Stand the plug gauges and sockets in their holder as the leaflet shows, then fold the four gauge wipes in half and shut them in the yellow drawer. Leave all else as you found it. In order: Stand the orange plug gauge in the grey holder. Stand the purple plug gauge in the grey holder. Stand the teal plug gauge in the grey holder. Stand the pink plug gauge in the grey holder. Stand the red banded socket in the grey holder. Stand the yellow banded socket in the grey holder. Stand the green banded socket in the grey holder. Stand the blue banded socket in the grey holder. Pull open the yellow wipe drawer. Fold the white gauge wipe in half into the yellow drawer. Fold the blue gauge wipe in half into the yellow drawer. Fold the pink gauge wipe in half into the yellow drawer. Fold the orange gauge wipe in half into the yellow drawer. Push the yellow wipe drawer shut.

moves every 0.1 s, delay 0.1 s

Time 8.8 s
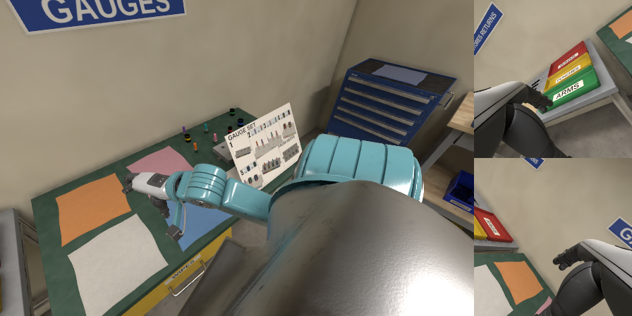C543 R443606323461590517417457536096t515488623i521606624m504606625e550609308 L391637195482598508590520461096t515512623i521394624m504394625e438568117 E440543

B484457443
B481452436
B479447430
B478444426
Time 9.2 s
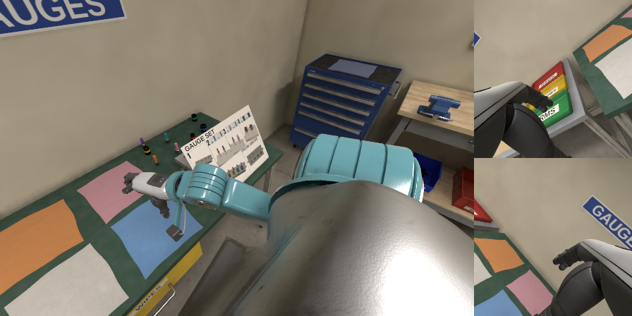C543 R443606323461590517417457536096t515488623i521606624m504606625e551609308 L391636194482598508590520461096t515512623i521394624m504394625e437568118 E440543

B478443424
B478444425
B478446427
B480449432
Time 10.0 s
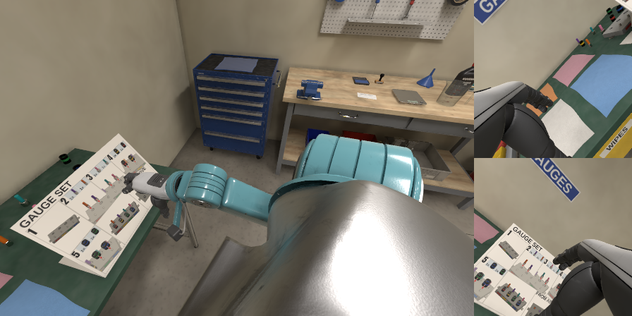C543 R443606323460590517417457536096t515488623i521606624m504606625e548609307 L391636194481598508590520461096t515512623i521394624m504394625e437568115 E440543

B495485480
B498494492
hold
R498499498
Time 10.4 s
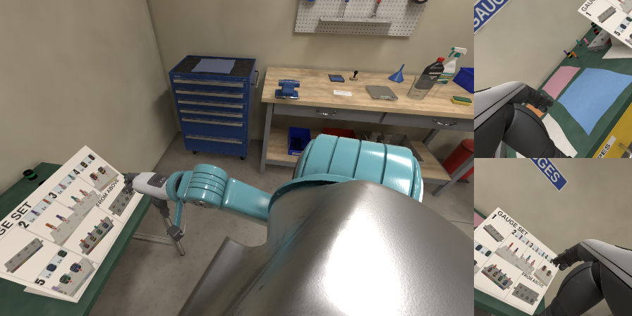C543 R443606323460590517417456536096t515488623i521606624m504606625e546609306 L391636194481598508590520461096t515512623i521394624m504394625e437568113 E440543

hold
hold
hold
hold
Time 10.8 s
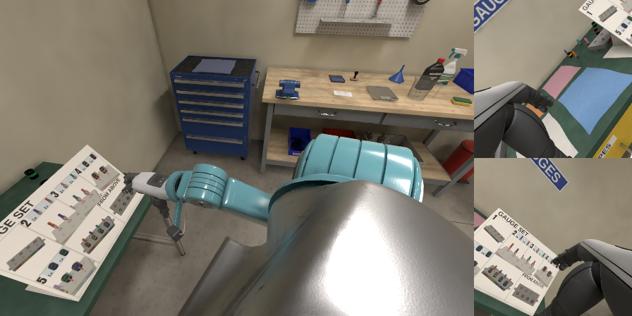C543 R443606323460590517417457536096t515488623i521606624m504606625e546609307 L391636194481598508590520461096t515512623i521394624m504394625e437568113 E440543

hold
B501499500
B502494501
B504487502
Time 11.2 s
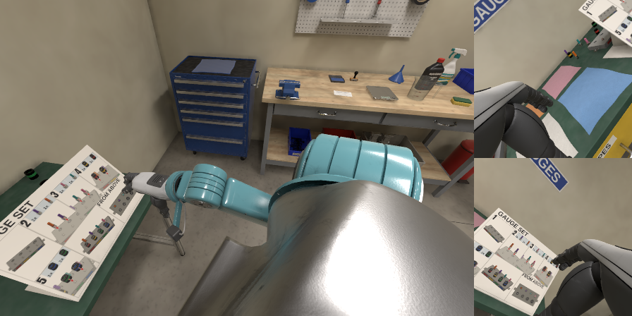C543 R443606323460590518417457536096t515488623i521606624m504606625e546609308 L391636194482598508590520461096t515512623i521394624m504394625e438568114 E440543

B506480504
B508474505
B510468505
B513462506
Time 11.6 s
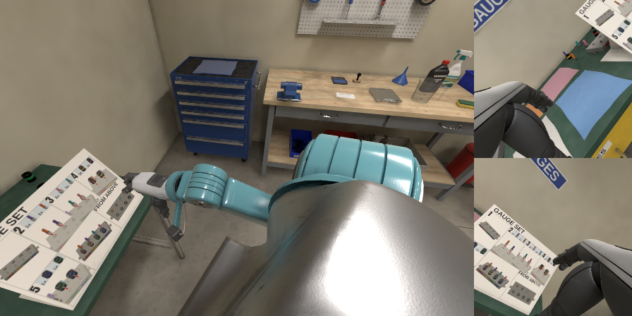C543 R443606323460590518417457536096t515488623i521606624m504606625e546609309 L391636194482598508590520461096t515512623i521394624m504394625e438568116 E440543

B515457508
B516452509
B517447509
B519443509
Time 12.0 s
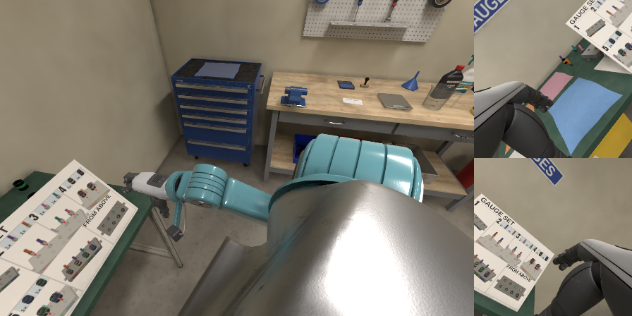C543 R443606323460590518417457536096t515488623i521606624m504606625e547609310 L391636194482598508590520461096t515512623i521394624m504394625e439568117 E440543

B520440510
B521437511
B522435512
B522433512
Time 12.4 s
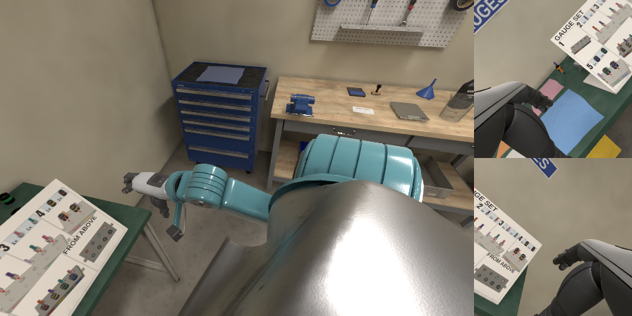C543 R443606323460590518417457536096t515488623i521606624m504606625e547609311 L391636194482598508590520461096t515512623i521394624m504394625e439568117 E440543

B522432512
B523431511
B523432511
B522433512
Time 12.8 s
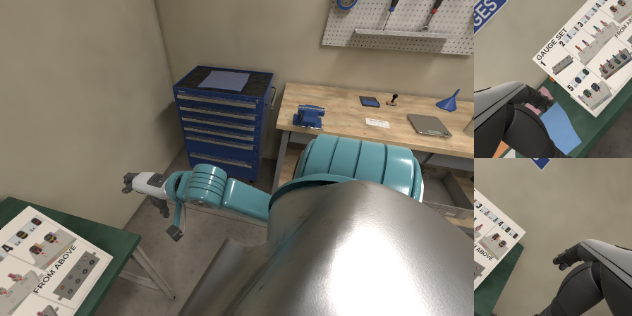C543 R443606323460590517417457536096t515488623i521606624m504606625e546609311 L391636194481598508590520461096t515512623i521394624m504394625e439568117 E440543

B522435512
B521437511
B520440510
B519444510
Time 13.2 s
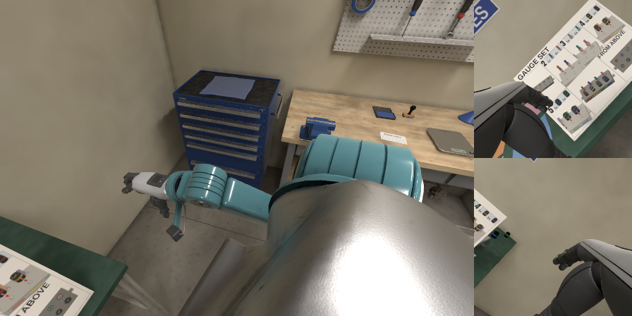C543 R443606323460590517417457536096t515488623i521606624m504606625e546609310 L391636194481598508590520461096t515512623i521394624m504394625e439568117 E440543

B517448509
B515452508
B514457507
B513462507
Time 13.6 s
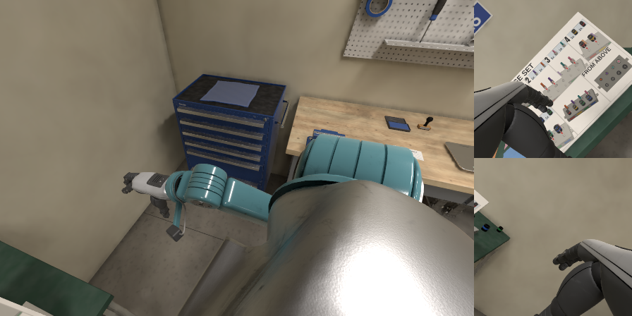C543 R443606323460590517417457536096t515488623i521606624m504606625e546609309 L391636194481598508590520461096t515512623i521394624m504394625e438568115 E440543

B511468506
B508474504
B506481503
B504487502
